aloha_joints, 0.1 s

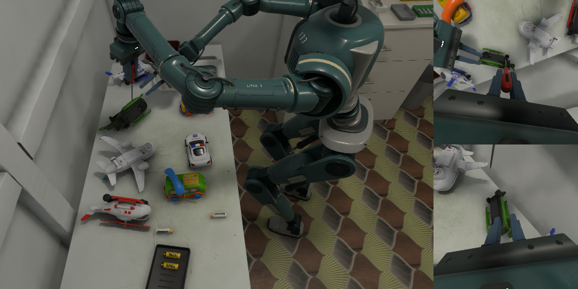R joints 91 -4 -113 62 -131 16 14, 622 191 866, 58 66 -48, 75 -20 63, 20. L joints 104 37 -85 66 -94 101 -162, 592 284 1011, 16 8 -98, 18 98 11, 17. Torso joints 290. Base. Camera 77 891 1614, 22 -58 -79, -93 -36 0
[1.807, 0.639, -1.477, 1.161, -1.642, 1.764, -2.828, 0.15, 1.590, -0.062, -1.973, 1.090, -2.290, 0.281, 0.243, 0.19, 0.290, 0.000, 0.000, 0.000]

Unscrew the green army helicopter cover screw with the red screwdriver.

[1.807, 0.639, -1.477, 1.160, -1.642, 1.764, -2.828, 0.08, 1.572, -0.114, -2.025, 0.990, -2.213, 0.211, 0.201, 0.15, 0.290, 0.000, 0.000, 0.000]
